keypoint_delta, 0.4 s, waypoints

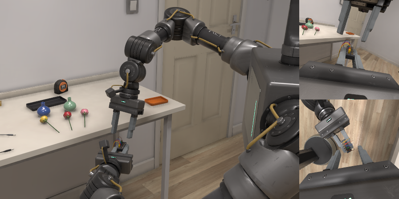R -84 516 1042, -17 95 -25, -86 -2 50, 54. L -82 570 1030, 19 -1 98, 98 0 -19, 20. Camera 608, 1 35 93, 100 -2 0

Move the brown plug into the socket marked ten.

R488498508495499524555502466 L500500500489500501511500497
